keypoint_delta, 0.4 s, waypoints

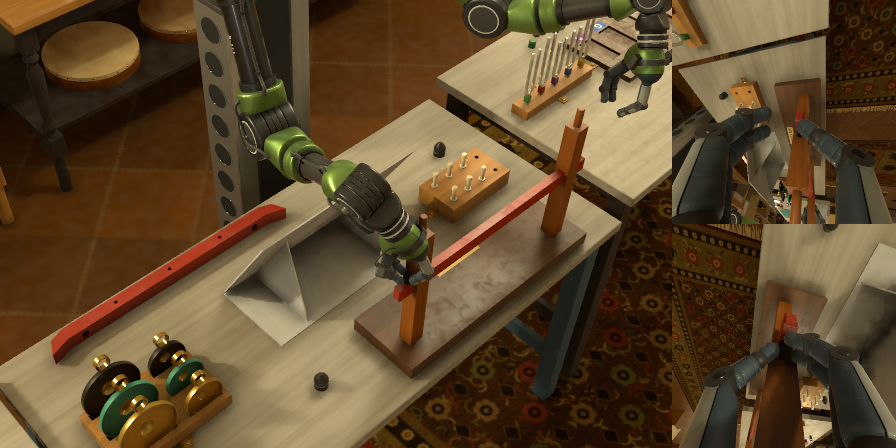R 142 1330 1134, 12 98 14, -88 4 47, 8, tips 0 -14 145, 12 9 145, -12 14 147. L 599 1255 1549, -30 95 2, 42 15 -89, 28, tips 0 23 145, 12 -22 146, -12 -22 147. Base. Camera 1587, 1 72 69, 100 -1 0

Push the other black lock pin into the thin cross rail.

R500506501493501503507501495t500505498i500500500m500492497 L500500500498499504502501496t500499500i500500500m500500500
